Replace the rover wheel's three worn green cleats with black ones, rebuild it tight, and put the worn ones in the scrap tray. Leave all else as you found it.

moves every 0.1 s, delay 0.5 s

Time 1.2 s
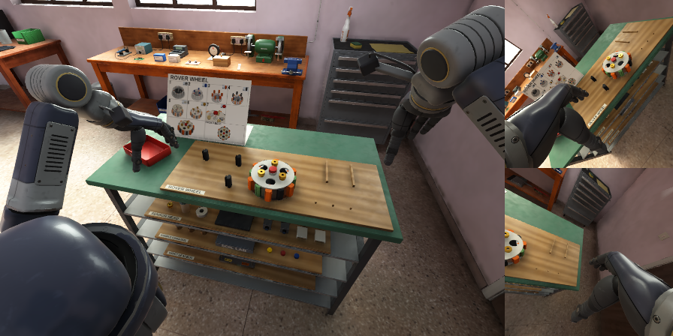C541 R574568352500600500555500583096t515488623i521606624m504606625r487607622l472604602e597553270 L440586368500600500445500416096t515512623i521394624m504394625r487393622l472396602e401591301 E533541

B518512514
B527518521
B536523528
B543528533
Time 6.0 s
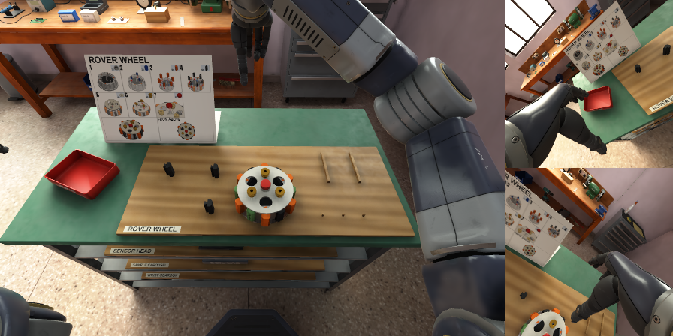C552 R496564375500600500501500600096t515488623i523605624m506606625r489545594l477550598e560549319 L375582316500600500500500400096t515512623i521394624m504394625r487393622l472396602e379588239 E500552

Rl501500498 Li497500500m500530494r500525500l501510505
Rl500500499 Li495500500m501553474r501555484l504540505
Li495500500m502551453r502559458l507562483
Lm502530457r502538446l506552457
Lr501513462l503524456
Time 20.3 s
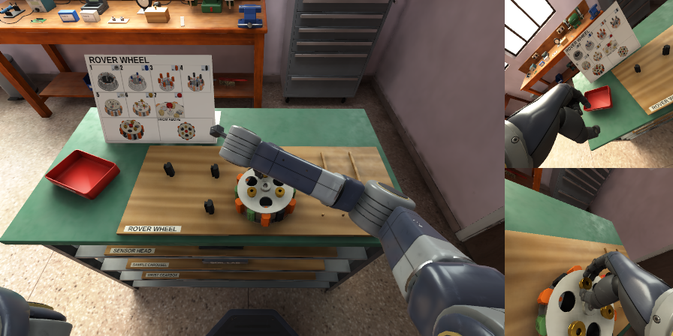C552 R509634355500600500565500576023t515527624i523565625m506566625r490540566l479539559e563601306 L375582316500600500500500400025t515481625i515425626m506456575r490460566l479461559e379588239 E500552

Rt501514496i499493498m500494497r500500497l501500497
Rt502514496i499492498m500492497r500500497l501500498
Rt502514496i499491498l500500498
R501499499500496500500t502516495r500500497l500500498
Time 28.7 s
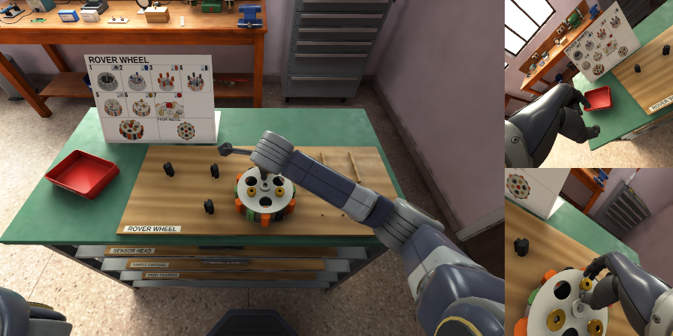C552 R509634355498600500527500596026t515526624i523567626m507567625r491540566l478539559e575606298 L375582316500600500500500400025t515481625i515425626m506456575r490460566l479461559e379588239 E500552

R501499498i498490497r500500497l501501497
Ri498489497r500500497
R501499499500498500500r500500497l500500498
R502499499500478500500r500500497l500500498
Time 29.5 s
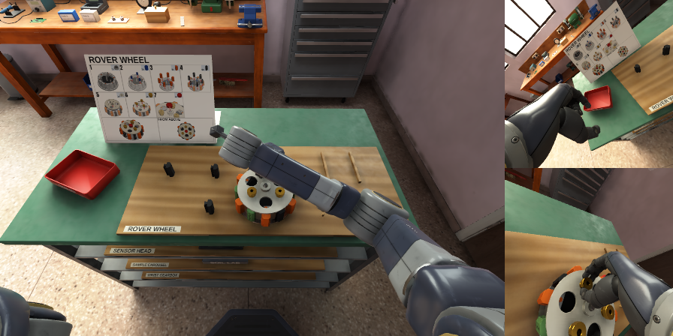C552 R509634355500600501564500577018t515530624i524563625m506563625r490540562l479540556e561605303 L375582315500600500500500400025t515481625i515425626m506456575r490460566l479461559e379588239 E500552

R501499498500447501500e534488489
R501499498500449501500t499519494i498488496r499501499l500501498
R501499499500452501500
R501499499500453501500
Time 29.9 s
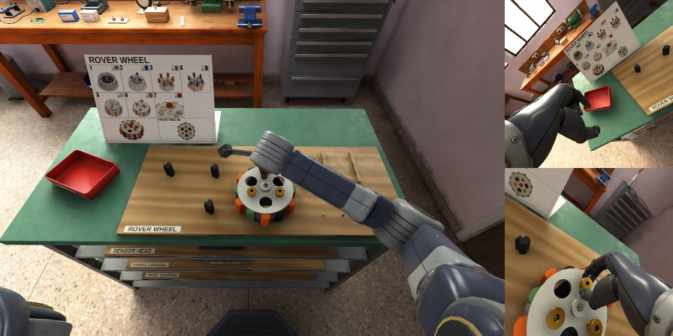C552 R509634355500600499503501600017t517530624i524563625m506563624r490540559l479540553e575606298 L375582316500600500499500400025t515481625i515425626m506456575r490460566l479461559e379588239 E500552

R502499499500453501500r500501499
R501499499500453501500
R501500499499450500500
R501500499499447500500
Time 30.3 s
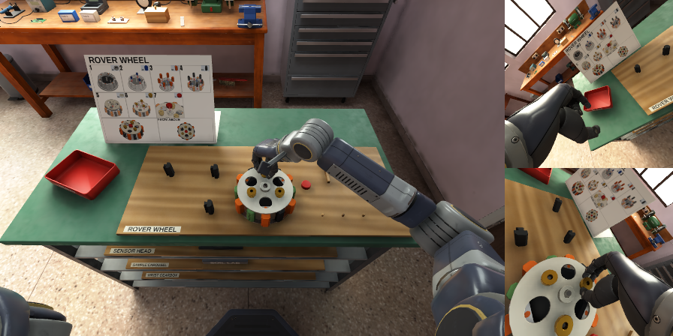C552 R509634355501600500430501572017t516531624i524563625m506563625r490541557l478542551e590601293 L375582316500600500499500400025t515481625i515425626m506456575r490460566l479461559e379588238 E500552

R501499499500444501500e459474533
R501499499500442501500
R501500499500442500500
R500500499500442500500
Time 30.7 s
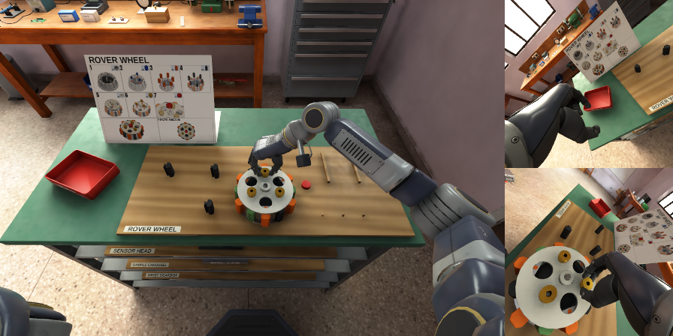C552 R510634355501600500400501508017t515531624i524562625m506563625r490542556l478542551e589595299 L375582316500600500500500400025t515481625i515425626m506456575r490460566l479461559e379588239 E500552

R500499498500456500500t500510497i499494498m500495498
Rt500501500i500500501m500500501
R501499498501510500500t499499500i500502500m500502500e512501500
R502500498501537500500t499498500i500503500m500504500
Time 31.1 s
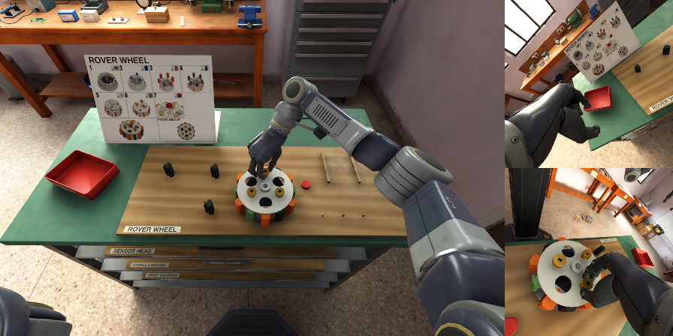C552 R510634355500600500429500430017t515530624i524562625m506563625r490542556l478542550e572584312 L375582315500600500500500400025t515481625i515425626m506456575r490460566l479461559e379588238 E500552

R502501498501553500500t499497499i500504499m500504499
R502500499500558500500m500503500e558528476
R501499499500558500500t501499500i500502500m500501500
R501499499500558500500i500502500m500501500r500499502l500499501
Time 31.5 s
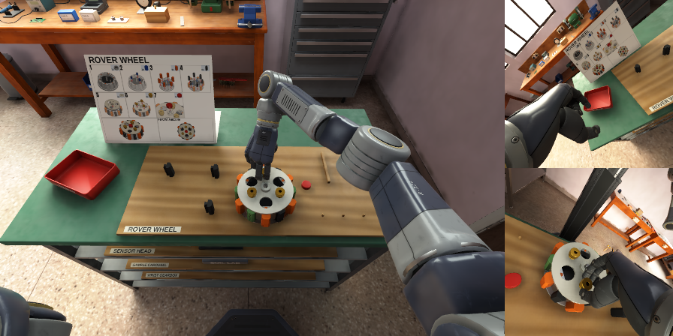C552 R510634355500600499468499405020t516528624i524563626m506564625r490542556l478542550e553576318 L375583315500600500500500400025t515481625i515425626m506456575r490460566l479461559e380588238 E500552

R500499499501556501500m500501501r500499506l501498505e537521469
R500499499501552501500i499501500r500500505l500498504e524522471
R500499499501549501500r500499503l501498506e511525475
R500499500501548501500m501500500r500500502
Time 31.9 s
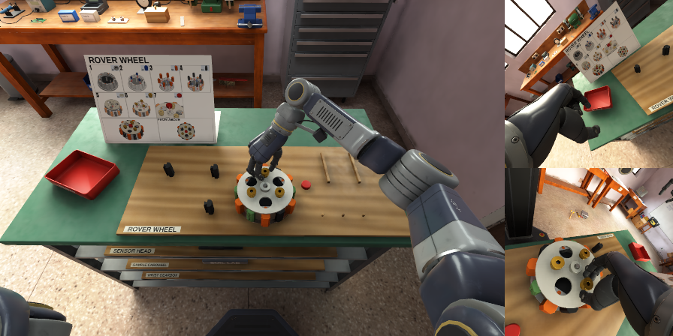C552 R510634355501600500411501454027t514525624i524567625m506568624r490542556l478542550e574585311 L375582315500600500499500400025t515481625i515425626m506456575r490460566l479461559e379588238 E500552

R501499499500548500500r500500503l501499504
R501499499500549500500r500501503l500500502
R500500499501551500500r500500502
R500500499500554500500r500500502
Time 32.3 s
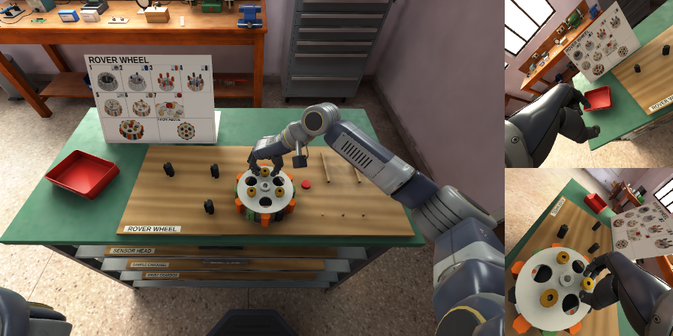C552 R509634355501600499406501534029t515525624i524569625m506569625r490541561l478540555e590595298 L375582316500600500499500400025t515481625i515425626m506456575r490460566l479461559e379588239 E500552

R501500500500556499500t500499500r500499501e459505517
R501500500500557499500t500504500i500496500m500495500
R501499499500558499500e449495521
R501500498500546499500t500504500i500496500m500495500
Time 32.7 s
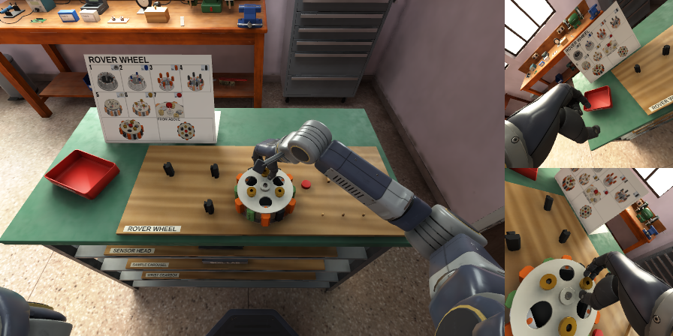C552 R509634355500600499454500589028t515525624i523569625m507569625r490541564l479539559e588603293 L375582316500600500499500400025t515481625i515425626m506456575r490460566l479461559e379588239 E500552

R501499498500524498500t500499500i500496500m500496500
R502500498499495499500t501500500i500498500m500499500
R502500499499465500500t501509498i500497499m499495498r500500499e530503492
R501500499500447500500t502518495i499494498m499492496r500500497l501500498
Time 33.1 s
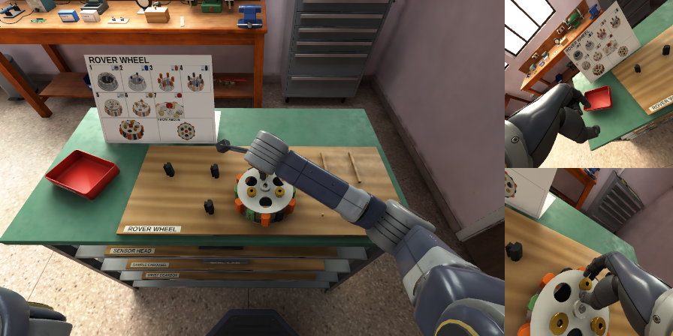C552 R509634355498600500536501593025t515526624i523567625m507566625r490540566l479539559e572607298 L375582316500600500500500400025t515481625i515425626m506456575r490460566l479461559e379588239 E500552

R501500498500442500500t502520494i499492497m499491496e548500481
R500499498500443500500t501520494i498490497r500500497l501501497
R500499498500446500500i498489496m500491496r500500497
R500499498500449501500i498488496l500500498e529486494
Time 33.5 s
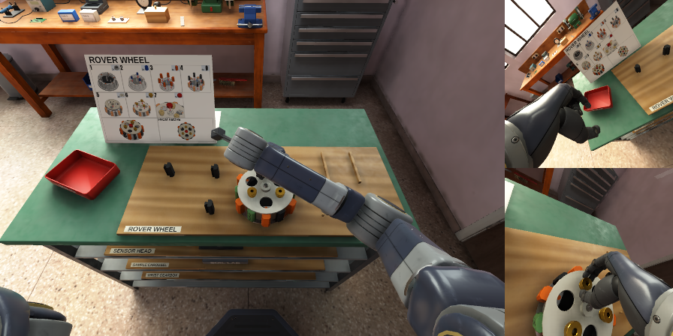C552 R510634355499600500552500586022t515527624i524564625m507563626r490540566l479539559e563606301 L376583316500600500500500400025t515481625i515425626m506456575r490460566l479461559e380588238 E500552

R500499498500451501500r500500497l500500498
R501499498500452501500l500500498
R501499498499452501500
R500499498499451501500r500501498l500501498
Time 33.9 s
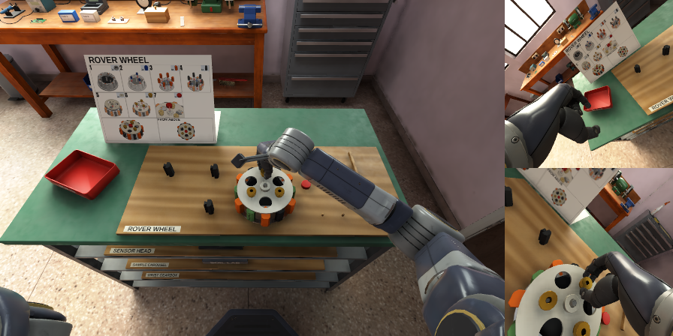C552 R509634355501600500469501595018t516531624i523565625m505562625r490540562l479539556e582606294 L375582316500600500499500400025t515481625i515425626m506456575r490460566l479461559e379588239 E500552

R501499498499449500500
R501499498499446500500
R501499498500443501500r499501498l500501498
R501499498500441501500e451471533
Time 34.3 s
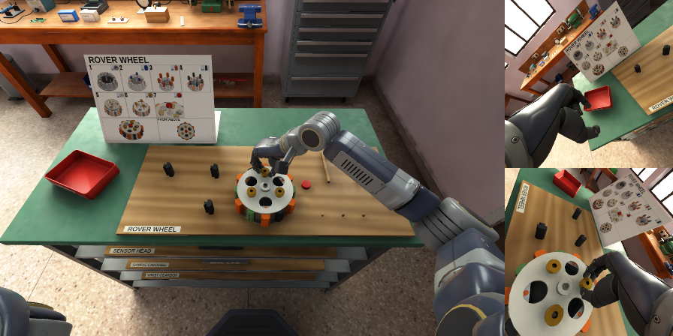C552 R510634355501600500413500549018t515531624i523564625m506562625r490540559l479540554e591599294 L375582315500600500500500400025t515481625i515425626m506456575r490460566l479461559e379588238 E500552

R501499498500441500500
R501499498500441500500t502519493i499489497r500502499
R501499498500451500500t501512496i499494498m500494498r500501500
R501499497500476500500t500502500i500499500m500499500r500499500
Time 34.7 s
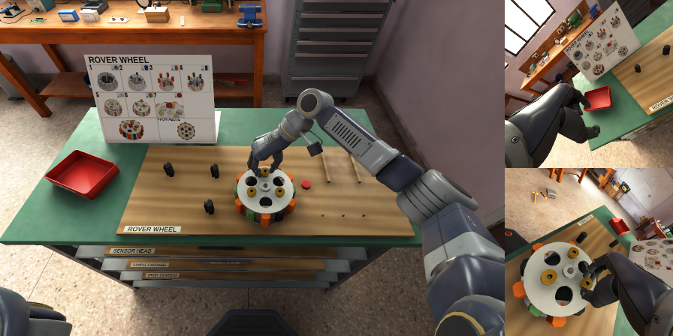C552 R510634355501600500404501473018t515531624i523564625m506562625r490541558l479541552e583592304 L375582315500600500500500400025t515481625i515425626m506456575r490460566l479461559e379588238 E500552

R502499498500505499500t500499500i500502500m500502500e504498500
R503500498500533499500t499499500i500503500m500503500r500499500
R502500499500551500500t500498500i500504500m500504500
R502499499501558501500i500502500e560529476
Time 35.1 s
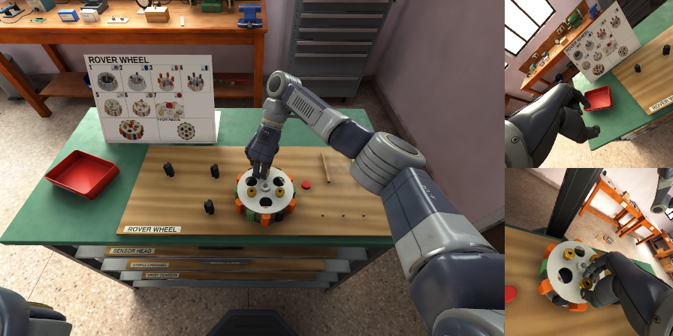C552 R509634355500600500460500408018t514530624i523564625m506562625r490543556l478541551e560579316 L375582315500600500500500400025t515481625i515425626m506456575r490460566l479461559e379588238 E500552

R501499499501559501500m500502500
R501499499500558501500e546527468
R500498499500556501500
R500498499501552501500m500501500r500499502l500499501
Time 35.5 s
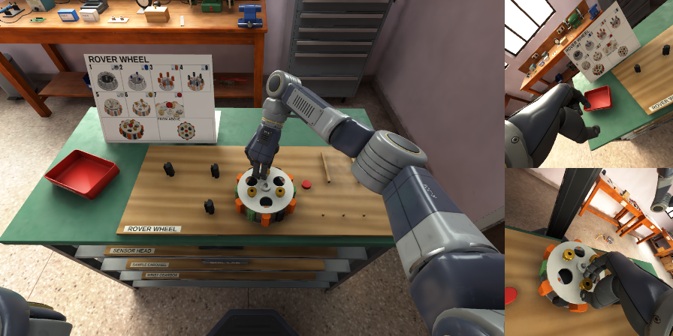C552 R510634355501600500442500418023t513527624i523566625m506564625r490541556l478541551e560578317 L376582315500600500499500400025t515481625i515425626m506456575r490460566l479461559e379588238 E500552

R500498499501549501500m500501500e520513477
R500499499501547501500l500500501
R500499499501546501500t501499500i500501500m500501500r500500502l501499503
R500499499500547501500r500501505
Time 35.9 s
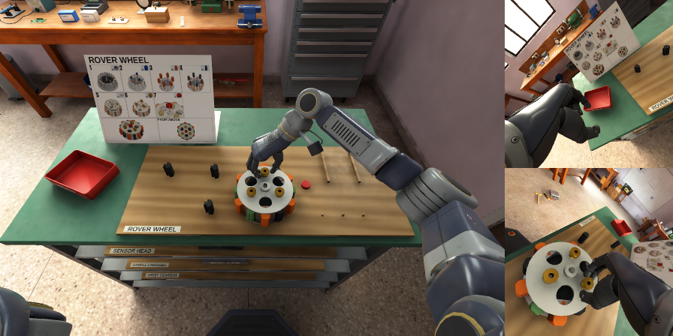C552 R510634355501600499400501491026t514526624i523567625m506567625r490541556l478541551e583591305 L375582315500600500500500400025t515481625i515425626m506456575r490460566l479461559e379588239 E500552

R501499499500549500500r500500504l501499506
R501499499500550500500
R500499499500553500500r500500502e464508515
R501500500500557499500t500504500i500498500m500497500r500500504l500500502
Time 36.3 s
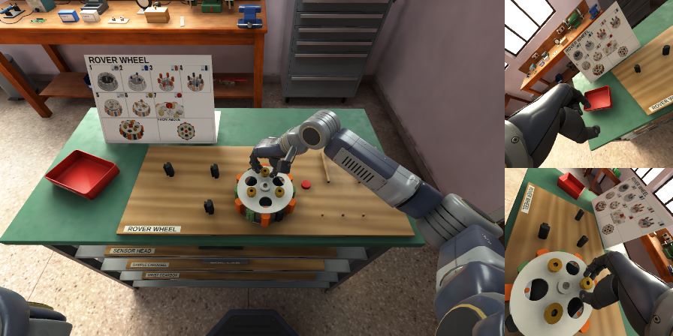C552 R509634355501600500421501561027t514526624i523567625m506568625r490540558l478541552e592597295 L375582316500600500499500400025t515481625i515425626m506456575r490460566l479461559e379588239 E500552

R501500500500559499500t500505500i500497500m500495500e448499522
R501500498500556499500t500505500
R501499498500536499500t500499500i500497500m500495500
R501500498500514499500t501500500i500497501m500496500
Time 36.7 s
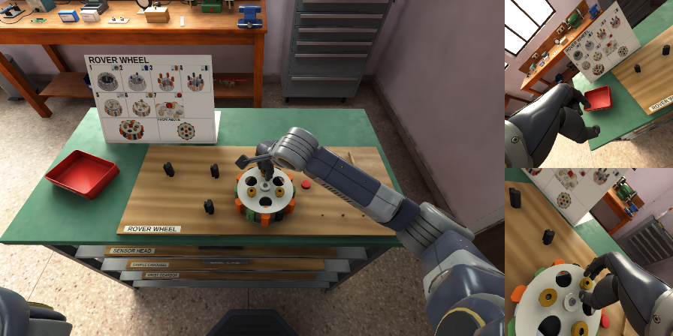C552 R509633355499600500483500599029t515525624i523568625m506569625r490540562l479539558e585604294 L375582316500600500499500400025t515481625i515425626m506456575r490460566l479461559e379588239 E500552

Ri500497501m500499500
Rt501502499i500501500m500499499
Rt501510498i500497499m500495498r500500499
Rt501518495i499493497m500491496r500500497l500500497
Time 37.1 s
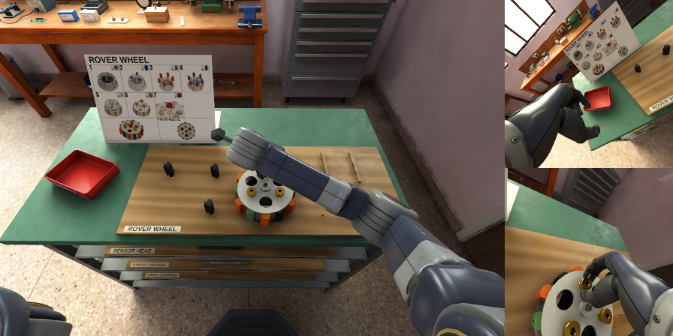C552 R509633355499600501560500580022t514528625i523566625m506565625r490540566l479539559e565604302 L375582316500600500500500400025t515481625i515425626m506456575r490460566l479461559e379588239 E500552

R501499499499497500500l501500497
R501499499499477500500i499492498m500491497r500500497e521500496
R502499499500455500500r500500497l501501498
R502499498500444501500i499493498l501500498e551501482
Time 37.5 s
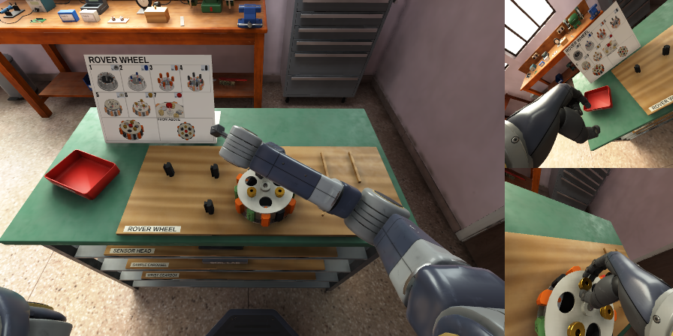C552 R510633355500600501565499576021t515528624i524565626m506564625r490540566l479539559e561604303 L375582316500600500499500400025t515481625i515425626m506456575r490460566l479461559e379588239 E500552

R501500498500442501500t500517495m499491496r500500497l500500498
R501500498500444500500t500519494i498491497m499489496r500500497l500500498e542492483
R501500498500447500500t500520493i498489496m499488495l500500498
R501500498500450501500t500521493r500501497l500501498
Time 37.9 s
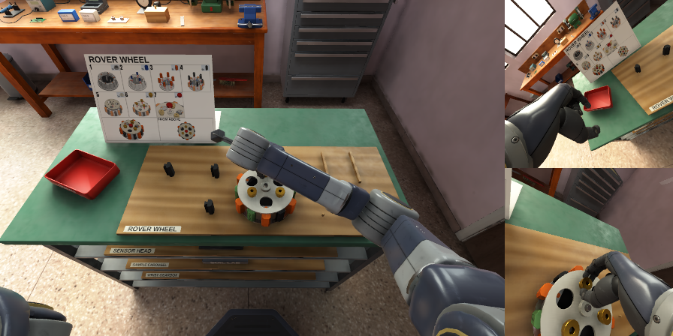C552 R510633355500600500545500589019t515529624i524563625m507563625r490540563l479539556e565604302 L375582316500600500499500400025t515481625i515425626m506456575r490460566l479461559e379588239 E500552

R501500498499452501500l500501498
R501500498499453501500m500487495
R501499498499453501500r499501499l500501499
R501499498499453501500
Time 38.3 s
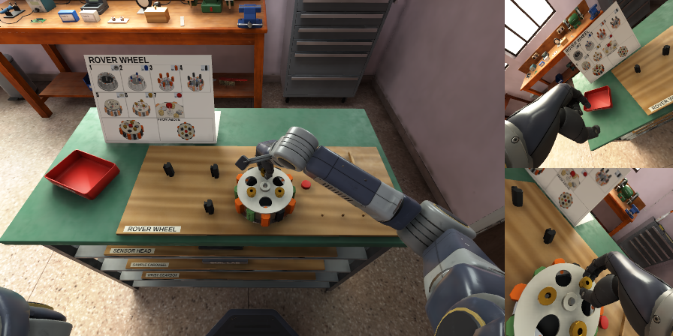C552 R510634355501600500462500592018t516530624i523564625m506563626r490540559l479540554e585603295 L375582316500600500499500400025t515481625i515425626m506456575r490460566l479461559e379588239 E500552

R501500498499450500500
R501500498499446500500r500502499
R501500498499444500500e459475532
R501500498499442500500
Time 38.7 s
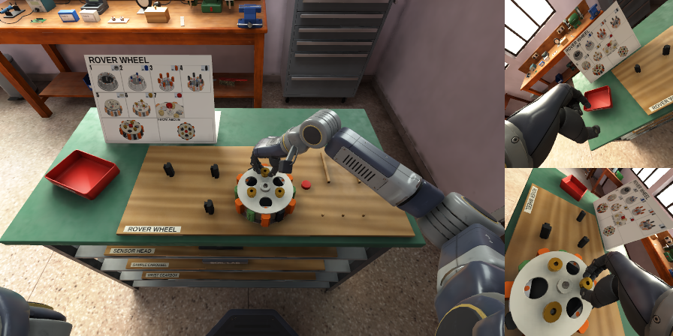C552 R510634355501600500410501543018t515530624i523564625m506563626r490541557l478541551e592597295 L375582315500600500500500400025t515481625i515425626m506456575r490460566l479461559e379588238 E500552

R501500498500441500500
R501500497500441500500t501519494i499491497m499488495
R501499497499456500500t500510498i500496499m500494498
Rt500501500i500501500m500501500
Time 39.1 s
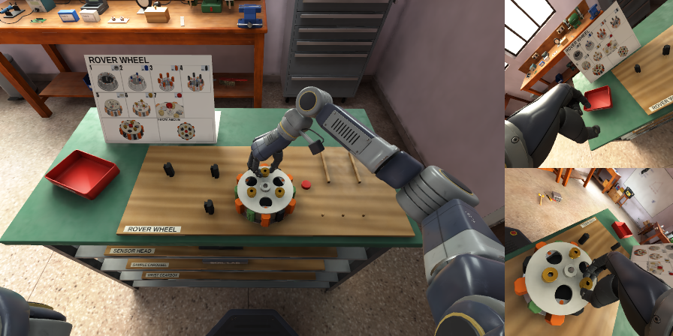C552 R510634355501600500405500468018t514530624i523563625m506563626r490543556l478542551e583590306 L375582315500600500500500400025t515481625i515425626m506456575r490460566l479461559e379588238 E500552

R502499498500510499500t500500499i500502500m500502500e511499498
R503500498501537499500t500499499i500504500m500504500
R502501498501553500500t500498499i500504500m500504500
R501500499500558500500e558528476
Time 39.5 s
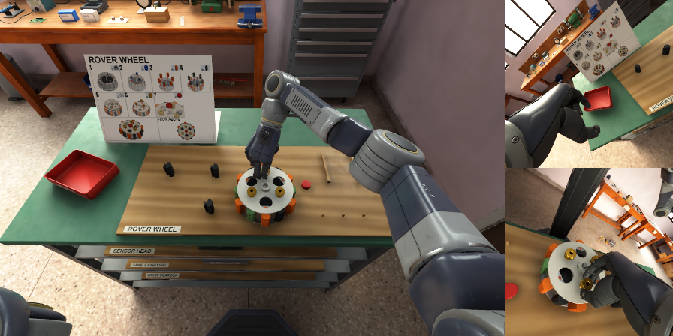C552 R510633355500600500463500407018t514529624i523562625m506563625r490543556l478542551e559578317 L375582315500600500500500400025t515481625i515425626m506456575r490460566l479461559e379588238 E500552

R501498499500559500500t501498500i500501500m500502500
R500498499500559501500m500502500r500498504l500499503
R499498499501557502500i500500501e537520468
R500499499501552501500r500499504l500499504e524521471
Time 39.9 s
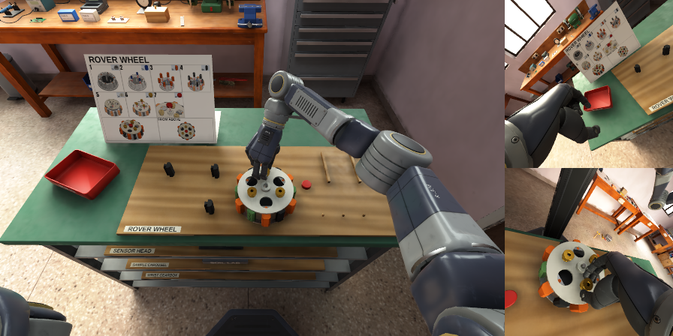C552 R510634354501600500439501421024t514527624i523565625m506566626r490543556l478542551e562578317 L376582315500600500499500400025t515481625i515425626m506456575r490460566l479461559e379588238 E500552

R500499499501549501500i500501500r500499504l501499504e511523476
R500498500501547501500i500501500r500499505l501499504
R500498500501546500500r500499505l501499503
R500499499501547500500r500500502l500500502
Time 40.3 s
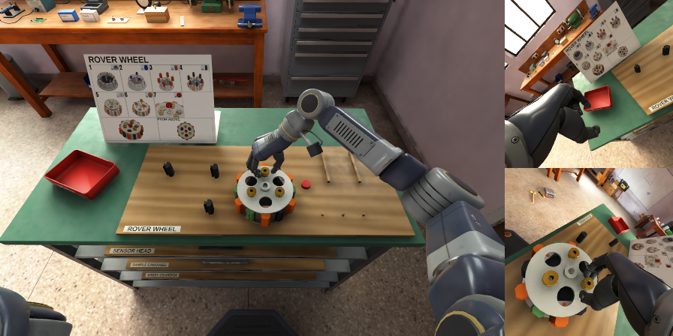C552 R510634354501600499400501496028t515525624i523567625m506569626r490542558l478541552e584590304 L375582315500600500499500400025t515481625i515425626m506456575r490460566l479461559e379588239 E500552

R500499499500549500500r500500502
R501499499500551500500t500500501m500499500l500500501
R501500500501554500500
R500500499500557499500t500504501i500495500m500494500e454502520
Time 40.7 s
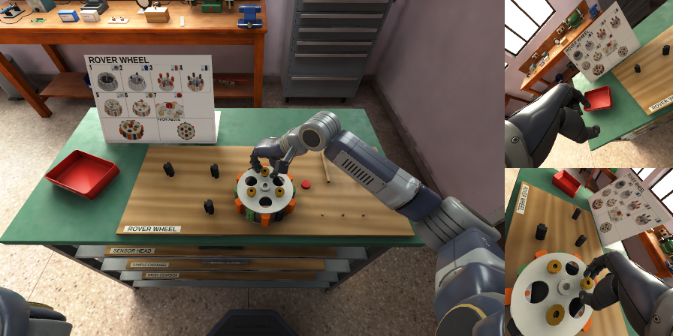C552 R510633355500600499424501565029t515525624i523568625m506570626r490540563l479540557e591599294 L375582316500600500499500400025t515481625i515425626m506456575r490460566l479461559e379588239 E500552

R500500499500558499500t500506500
R500499499500550499500t500506500i500494500m500494500
R501499498500529499500t501504499i500499499m500498499
R501499498500501499500t502511496i499495498m500495497r500500498l500500499e499497503
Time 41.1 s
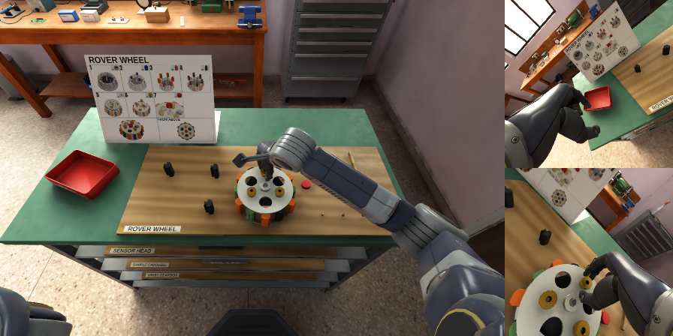C552 R510633355499600500489500599029t515524624i523569626m506569626r490540566l478539559e583605294 L375582316500600500500500400025t515481625i515425626m506456575r490460566l479461559e379588239 E500552

R502500499499470500500t503519494i498490497m499491496r500500497l501500497e527500495
R502499499499450500500t502517495i499491498m500492497
R501498498500443500500m500494498r500500497e549500481
R501499498500442500500t501518494i499490497m500494497r500500497l501500498
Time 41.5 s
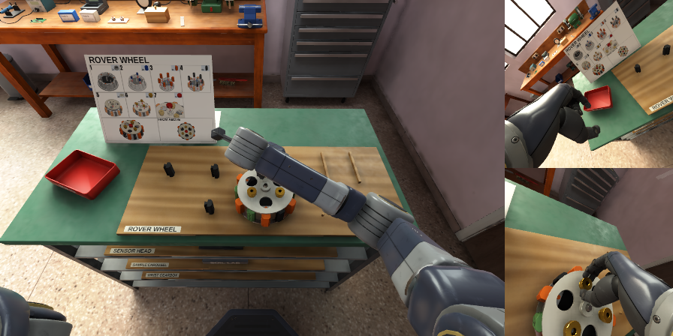C552 R510633355499600501561500579021t514528625i524565626m506564626r490540566l479539559e563606301 L375583316500600500500500400025t515481625i515425626m506456575r490460566l479461559e379588239 E500552

R500499498500444500500t501519493i498488496m500492496l500500498e539491486
R500498498500447501500t501520493i498487496r500500497l500500498
R500498498500450501500m500491496l500500498
R500498498500452501500r500501497l500501498
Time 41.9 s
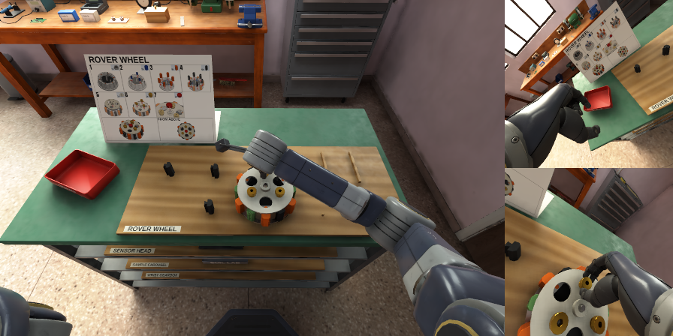C552 R510633355500600500517500599018t516530624i524565626m506562625r490540563l479539557e572606299 L375582316500600500499500400025t515481625i515425626m506456575r490460566l479461559e379588239 E500552

R501498498500452501500
R501497498499451501500
R500497498499450501500r500501498l500501498
R501498498500446501500
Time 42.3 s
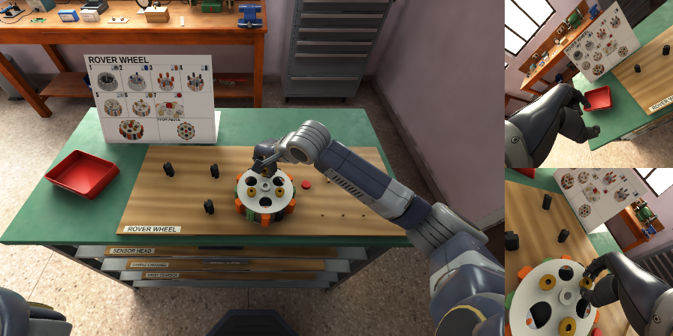C552 R510633355501600500432501573018t515531624i524565625m506563625r490540560l479539554e590601293 L375582315500600500500500400025t515481625i515425626m506456575r490460566l479461559e379588238 E500552

R501498498500443501500e463474534
R500498498499442500500r499502499
R500498498500441500500
R501498498500441500500
